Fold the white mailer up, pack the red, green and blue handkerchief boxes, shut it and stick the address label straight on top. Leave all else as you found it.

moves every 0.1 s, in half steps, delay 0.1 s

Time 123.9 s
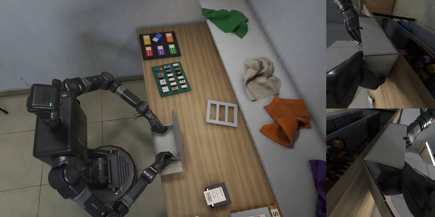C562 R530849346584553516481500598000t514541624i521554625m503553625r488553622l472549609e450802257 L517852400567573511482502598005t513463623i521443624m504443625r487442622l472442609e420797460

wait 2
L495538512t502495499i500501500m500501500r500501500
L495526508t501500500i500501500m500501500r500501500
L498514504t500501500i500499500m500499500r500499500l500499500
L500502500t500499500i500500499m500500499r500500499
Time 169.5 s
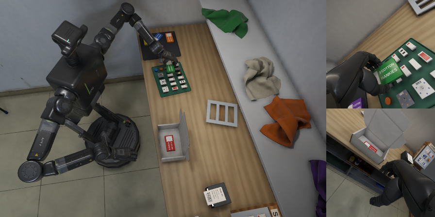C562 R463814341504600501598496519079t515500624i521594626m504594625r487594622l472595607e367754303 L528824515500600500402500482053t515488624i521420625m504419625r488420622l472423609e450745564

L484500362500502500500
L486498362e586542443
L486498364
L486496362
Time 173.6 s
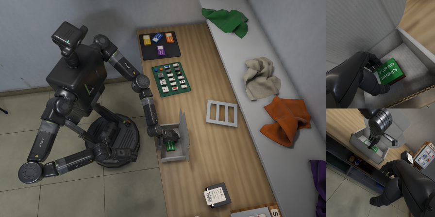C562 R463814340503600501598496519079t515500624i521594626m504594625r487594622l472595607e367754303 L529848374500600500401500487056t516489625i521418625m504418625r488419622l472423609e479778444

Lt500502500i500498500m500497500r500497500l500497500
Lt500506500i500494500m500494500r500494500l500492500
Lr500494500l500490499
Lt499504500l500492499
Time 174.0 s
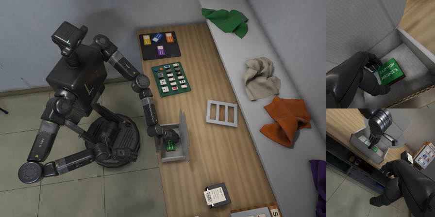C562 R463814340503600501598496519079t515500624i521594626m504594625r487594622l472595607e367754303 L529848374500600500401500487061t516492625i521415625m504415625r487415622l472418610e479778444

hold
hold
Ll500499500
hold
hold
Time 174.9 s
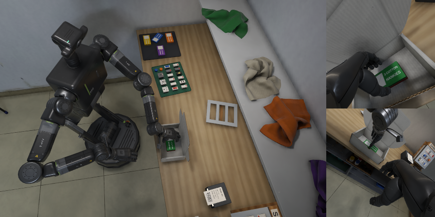C562 R463814340503600501598496519079t515500624i521594626m504594625r487594622l472595607e367754303 L529839374500600499401500487069t515496625i521412625m504412625r487411622l472409609e482776446

L448428495e515474508
L428442493e510482503
L401464488e499496494
L391476487
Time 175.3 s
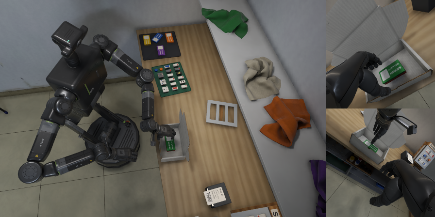C562 R463815340503600501598496519079t515500624i521594626m504594625r487594622l472595607e367754303 L516825373500600500401500487069t515496625i521412625m504412625r487411622l472409609e486771449

L421488490
L464494498
hold
hold
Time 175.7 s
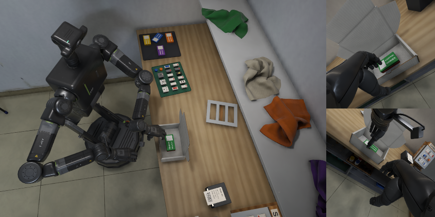C562 R463814340504600501598496519079t515500624i521594626m504594625r487594622l472595607e367754303 L505823371500600500401500487069t515496625i521412625m504412625r487411622l472409609e485772448

hold
hold
B500501501
B498509508
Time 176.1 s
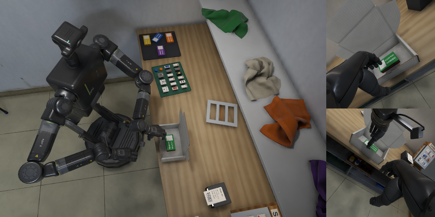C562 R463814340504600501598496519079t515500624i521594626m504594625r487594622l472595607e367754303 L506824371500600500401500487069t515496625i521412625m504412625r487411622l472409609e485772448

B494524520
B489539534
B486549543
B485552545
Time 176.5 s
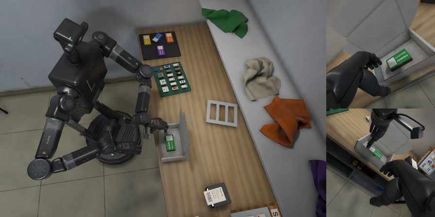C562 R470815355503600502597496525079t515500624i521594626m504594625r487594622l472595607e375755310 L510824389500600500402500480069t515496625i521412625m504412625r487411622l472409609e485772461

B487546539
B490534529
B495516515
hold
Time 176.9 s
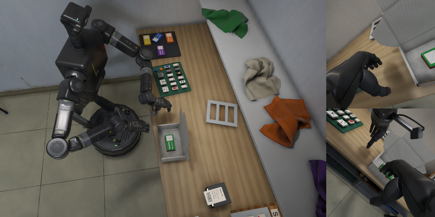C562 R478814384503600501594497535079t515500624i521594626m504594625r487594622l472595607e390754328 L515823421500600499404499470069t515496625i521412625m504412625r487411622l472409609e482772490

hold
hold
hold
hold
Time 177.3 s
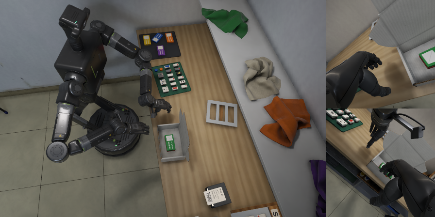C562 R478815380503600502594496535079t515500624i521594626m504594625r487594622l472595607e390754328 L515824418500600500404500470069t515496625i521412625m504412625r487411622l472409609e481772491

hold
hold
hold
hold
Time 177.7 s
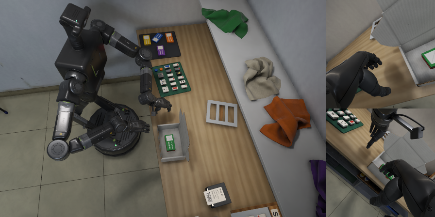C562 R478814382503600502593496535079t515500624i521594626m504594625r487594622l472595607e390754328 L515824420500600500405500470069t515496625i521412625m504412625r487411622l472409609e482772491

hold
L496498556500506500500t500501500m500499500e524486557
L491498610502512500500t500500499i500499500r500499500e538484617
L489498648502516500500e537490651
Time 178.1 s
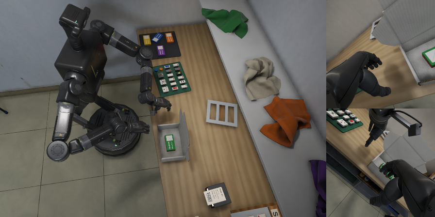C562 R478815381503600502593496535079t515500624i521594626m504594625r487594622l472595607e391754328 L515824428500600500403500474070t515496625i521412625m504411625r487411622l472409609e486770501

L487500645502518500500i500499500m500499500l500499500e517498649
L487500643502518500500e505492647
L486500639504516500500t500501501i500499500r500499500
L486500639504516500500
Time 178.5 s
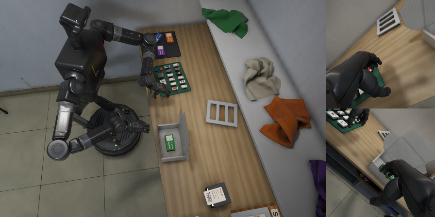C562 R478814382503600502593496535079t515500624i521594626m504594625r487594622l472595607e390754328 L513824452501600501401501484070t515496624i521411625m504411625r487410622l473409609e488770524

L487498641502516500500m500499500
L488498639502516500500e453474648
L488500639502516502500t500501500i500499500r500499500l500498499e441464641
L488500639502516500500e428458635
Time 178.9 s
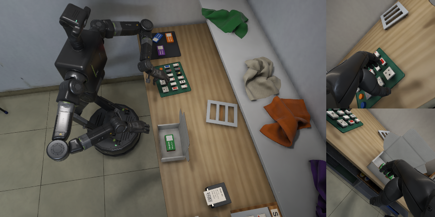C562 R478814382503600502593496535079t515500624i521594626m504594625r487594622l472595607e390754328 L511824480501600503400501495072t515497625i521410625m504410625r487409622l473409609e482767553

L488500639502516500500m500499500
L488498637502516500500
L488500637504516500500i500499500r500499500l499496499
L490500640504516500500
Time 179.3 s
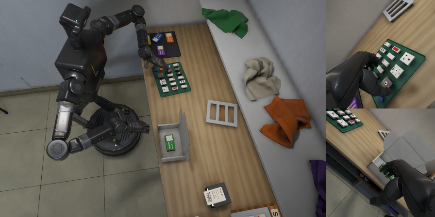C562 R478814382503600502593496535079t515500624i521594626m504594625r487594622l472595607e390754328 L509824507501600504400501506073t515497625i521409625m504409625r487409622l473410609e465759579

L490500640502516500500t500501500m500499500
L488500637502516500500
L488500639502516500500i500499500r500499500
L490500640502516500500
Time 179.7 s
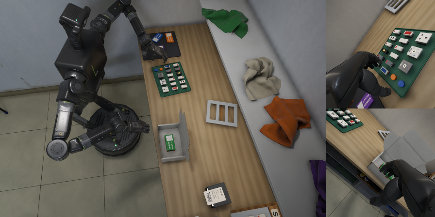C562 R478814382503600502593496535079t515500624i521594626m504594625r487594622l472595607e390754328 L506824537502600506402501519075t515498625i521408626m504408625r487408622l472406608e436749598

L490498638502516500500t500501500m500499500l500499500
L490500636502516498500
L490500636502516498500
L491500630502516500500e447482505
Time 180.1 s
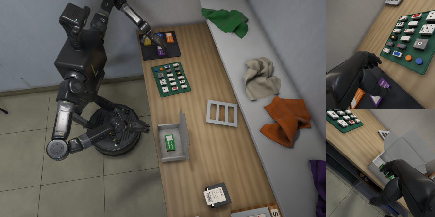C562 R478814382503600502593496535079t515500624i521594626m504594625r487594622l472595607e390754328 L504825561503600507404501528076t515499625i521408626m504408625r487407622l473407608e421743601

L491498622502516500500i500499500r500499500
L494500618502516500500
L492500620504516500500
L492500620502516500500t500501500m500499500l500498499
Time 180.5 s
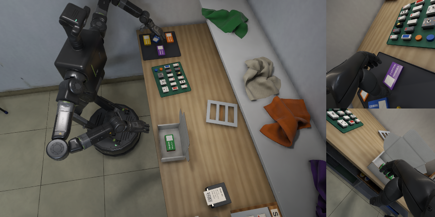C562 R478814382503600501593496535079t515500624i521594626m504594625r487594622l472595607e390754328 L502825589503600508408500539077t515499625i521407626m504408625r487406622l473407608e412740602

L491500626502516498500
L491508622502516498500i500499500r500499500
L491520606502514500500
L494540578502512500500l499497499
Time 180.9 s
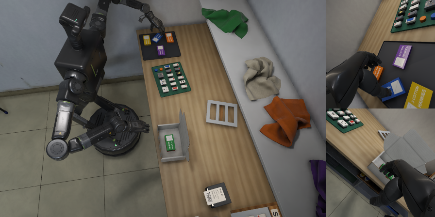C562 R478814382503600501593496535079t515500624i521594626m504594625r487594622l472595607e390754328 L501826610505600508412500547079t515500625i521407626m503407625r487406622l473407608e412742602

L499562544
L502564520
L501538506
L500512500
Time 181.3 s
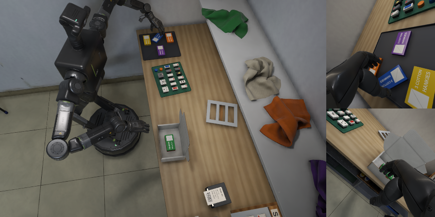C562 R478814382503600501593496535079t515500624i521594626m504594625r487594622l472595607e390754328 L500837619505600508414500550079t515500625i521406626m503407625r487406622l472405607e422746601

hold
hold
hold
hold
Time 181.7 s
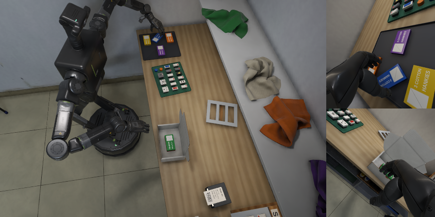C562 R478814382503600501593496535079t515500624i521594626m504594625r487594622l472595607e390754328 L500837619505599509413500550079t515500625i521406626m503407625r487406622l472405607e422746601

L502498496
L505498494
hold
hold
hold
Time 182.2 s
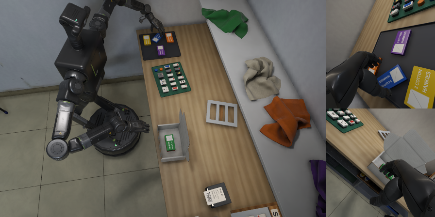C562 R478814382503600501593496535079t515500624i521594626m504594625r487594622l472595607e390754328 L501838619505599509413500550079t515500625i521406626m503407625r487406622l472405607e422746601

L502498496
L505498494500502500500 B500500502
L511498489 B500501504
L518498486500504500500 B500501508
L526498481500504500500 B500501511
L531498477500506500500 B499501514
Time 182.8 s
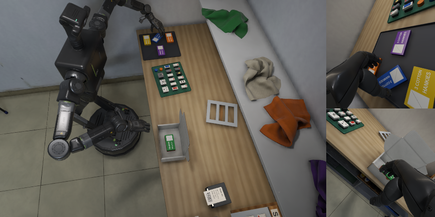C562 R479814384503600501593496537079t515500624i521594626m504594625r487594622l472595607e392754329 L501838619505600508414500551079t515500625i521406626m503407625r487406622l472405607e422746601

L537498472500506500500 B499501516
L541498468502508500500 B499501518
L546498465502508500500 B500501520
L550498461500510500500 B500502521
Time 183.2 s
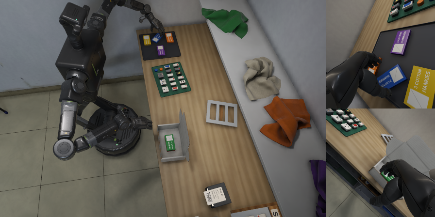C562 R483814389503600502591496542079t515500624i521594626m504594625r487594622l472595607e400754329 L500838619505599509414500550079t515500625i521406626m503407625r487406622l472405607e421747602

L552498459500510500500 B499502523
L554498459500510500500 B499502524
L552498459500510500500e545502491 B499502524
L553496457500510500500e547500489 B500502524
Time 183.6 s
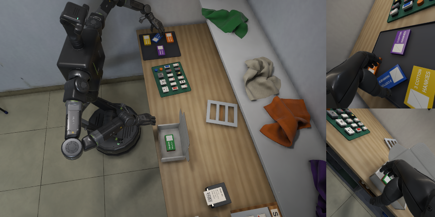C562 R488814395503600502588496548079t515500624i521594626m504594625r487594622l472595607e409754330 L500838619505599509414500550079t515500625i521406626m503407625r487406622l472405607e420748603

L555496457500510500500e549502489 B499502524
L552498461500508500500e541504488 B499502523
L548500463500508500500e541502488 B499502521
L542498466500508500500 B500502520
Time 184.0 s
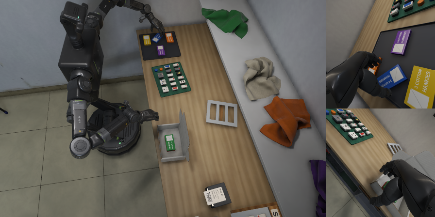C562 R492814401503600502585496553079t515500624i521594626m504594625r487594622l472595607e415754332 L501837619505600509413500550079t515500625i521406626m503407625r487406622l472405607e419749603

L539498470500508498500 B500501518
L535498473500506498500 B499501516
L531498475500506500500 B499501513
L522496480 B500501510
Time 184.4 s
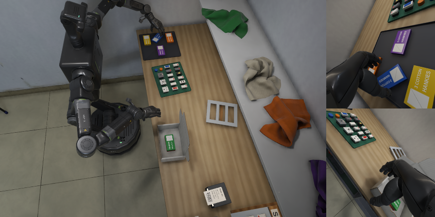C562 R495814407503600502582497557079t515500624i521594626m504594625r487594622l472595607e422754333 L500838619505599509413500550079t515500625i521406626m503407625r487406622l472405607e419749603

L515498488500502500500 B500500507
hold
L504498496
hold
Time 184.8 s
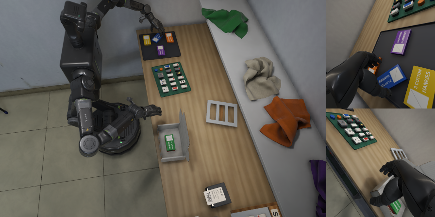C562 R496814409503600502581496559079t515500624i521594626m504594625r487594622l472595607e425754334 L500838619505600509413500550079t515500625i521406626m503407625r487406622l472405607e418750602

hold
hold
L500524500r500502500l500502501
L500548500t500496500i500502500m501502500r500504500l500503501e509538491
L498560500500502500500t500499500i500501500r500502500l500502501e515552490
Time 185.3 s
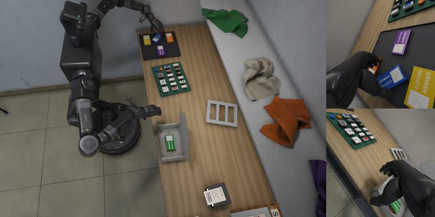C562 R496814408503600502581496558079t515500624i521594626m504594625r487594622l472595607e425754334 L501839619505599509413500550079t515500625i521406626m503407625r487406622l472405607e419750602

L498554502t500497500i500504500m500503500r500502500l500502501e509546487
L500542502t500497500i500502500e509540489
L500534498t500499500i500501500l500501500e505530488
L498518498502500500500t500499500i500501500m500501500e502520496
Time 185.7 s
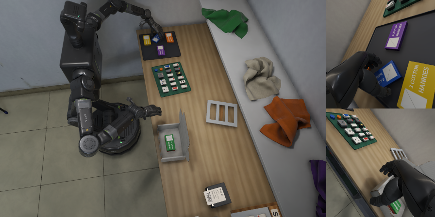C562 R496814409503600502581496558079t515500624i521594626m504594625r487594622l472595607e425754334 L501850619505599509414500551073t515497625i521409626m504409625r487409622l472408608e422760600

Lt500494500i500504500m500503500
L500498500t500499500i500501500m500501500
Lt500495500i500503500m500502500
Lt500503500i500498500m500499500
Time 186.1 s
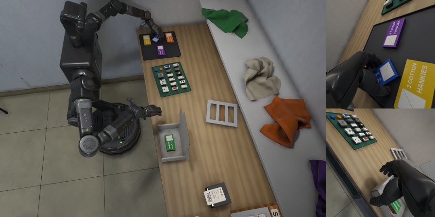C562 R496814408503600502581496558079t515500624i521594626m504594625r487594622l472595607e425754334 L500852619505599509414500551066t515493625i521412626m504412625r487409622l473412609e422762599

Lt500497500i500504500m500505500r500505500l499503500
Li500504500l499503500
Lm500505500r500505500l499501499
Lt500497500i500504500m500505500r500505500
Lt500497500i500504500m500505500r500505500l499497498
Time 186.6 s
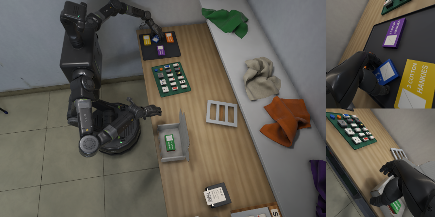C562 R496814408503600502581496558079t515500624i521594626m504594625r487594622l472595607e425754334 L501852619505599509414500551060t515491625i521416626m504417625r487415622l473417611e422762599

Lt500497500i500505500m500505500r500505500l499496498
Lt500502500i500505500m500499500r500505500l499492498
Lt500501500i500500499m500501500r500505500
Lt500495500i500501500r500505500
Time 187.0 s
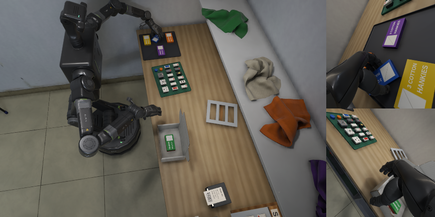C562 R496814408503600502581496558079t515500624i521594626m504594625r487594622l472595607e425754334 L501852619505599509414500551057t515491625i521420626m504419625r487421622l473414610e422762599

Lt500489499i500504499m500503499r500502500
Lt501485499i500506500m500504499r500502499
Lt500487499
Lt500487499i500507500m500505500
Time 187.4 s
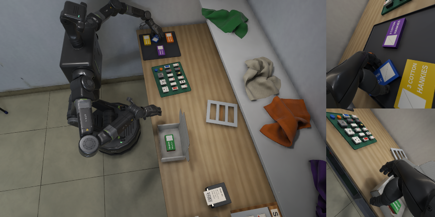C562 R496814408503600502581496558079t515500624i521594626m504594625r487594622l472595607e425754334 L500852619505599509414500551054t516489625i521421625m504421625r487422622l472410609e422762599

Li500508499
hold
Li500507499
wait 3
L498498500
hold
hold
L498498498
hold
hold
L500468498
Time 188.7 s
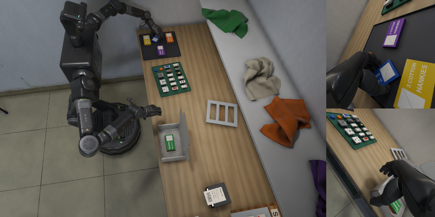C562 R496814408503600502581496558079t515500624i521594626m504594625r487594622l472595607e425754334 L500852619505599509414500551053t516489625i521421625m504421626r487422621l472410609e422762599

L500436498t499486499e470472517
L500402496e452454521
L499392490500498500500
L503394470498496500500
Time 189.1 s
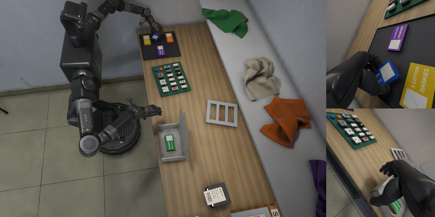C562 R496814409503600502581496558079t515500624i521594626m504594625r487594622l472595607e425754334 L500843619505599509414500551053t515489625i521421625m504421626r487422621l472410609e417757602

L506416444498494500500
L509448412498490502500
L511472391498486502500
L513488373496482502500
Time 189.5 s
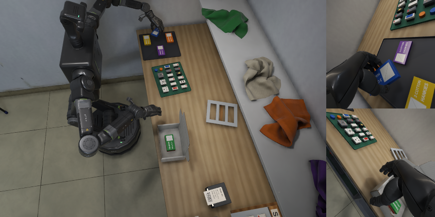C562 R496814408503600502581496558079t515500624i521594626m504594625r487594622l472595607e425754334 L501826609505599509412500547053t515489625i521421625m504421626r487422621l472410609e409749605

L514494365496482500500
L512498361496482500500
L512498363496482500500e537494494
L514498363496482500500
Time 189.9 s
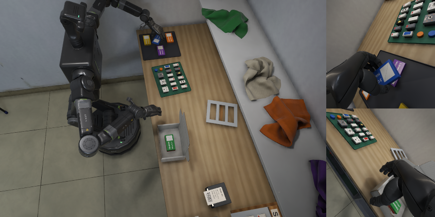C562 R496814408503600502581496558079t515500624i521594626m504594625r487594622l472595607e425754334 L503825580503600507406500535053t515489625i521421625m504421626r487422621l472410609e411747604

L514496365496482502500
L512498365496480502500
L514498367496480500500
L514498367496482500500
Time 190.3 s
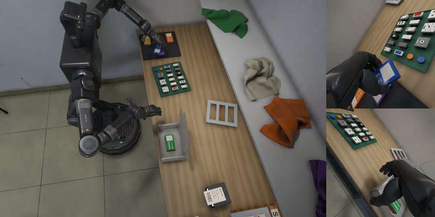C562 R496814408503600502581496558079t515500624i521594626m504594625r487594622l472595607e425754334 L505824557502600506403500525053t515489625i521421625m504421626r487422621l472410609e420749602

L514498365498482500500e595522454
L514498365498482502500
L514498363498482500500
L512498365496482500500
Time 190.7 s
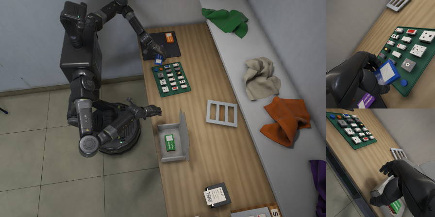C562 R496814408503600502581496558079t515500624i521594626m504594625r487594622l472595607e425754334 L508824530501600504401501513053t515489625i521421625m504421626r487422621l472410609e438754593

L512498365496482500500e596530407
L512498367496482502500e593524395
L512498367498482502500e586524384
L510498368498482500500e573526381
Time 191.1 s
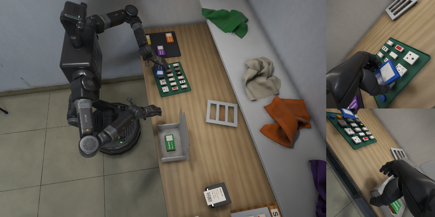C562 R496814408503600502581496558079t515500624i521594626m504594625r487594622l472595607e425754334 L510824503500600502400500501053t515489625i521421625m504421626r487422621l472410609e457760575

L509496374496484500500e560522382
L504498418498490500500
L501498468
hold
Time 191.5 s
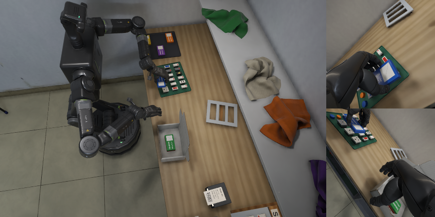C562 R496815408503600502581496558079t515500624i521594626m504594625r487594622l472595607e425754334 L512824480500600501400500491053t515489625i521421625m504421626r487422621l472410609e468764554

L497496506498500498500
L498498504
hold
hold
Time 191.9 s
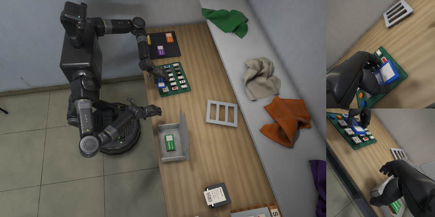C562 R496814408503600502581496559079t515500624i521594626m504594625r487594622l472595607e425754334 L512824480500600500400500490053t515489625i521421625m504421626r487422621l472410609e468764554

hold
hold
L498498504
hold
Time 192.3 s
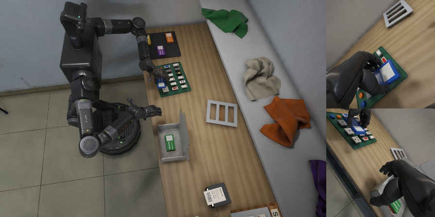C562 R496814408503600502581496558079t515500624i521594626m504594625r487594622l472595607e425754334 L512824480500600500400500490053t515489625i521421625m504421626r487422621l472410609e468764554

L498498504m501505498r501501501
hold
hold
hold
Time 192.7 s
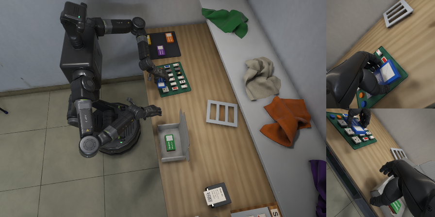C562 R496814408503600502581496558079t515500624i521594626m504594625r487594622l472595607e425754334 L512824480500600500400500490053t515489625i521421625m504421625r488422622l472410609e468764554

Lt501486499r500503500 B500498500
B500494500
B500487501
B500479501
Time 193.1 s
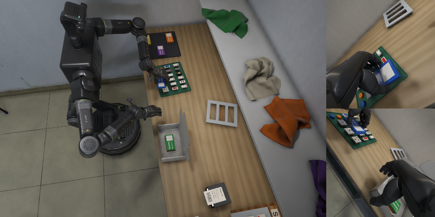C562 R496814407503600502581496558079t515500624i521594626m504594625r487594622l472595607e425754333 L512824479500600500400500490053t516489625i521421625m505421625r488422622l472410609e468764553

B499471501
B499464501
B499458501
B500453501
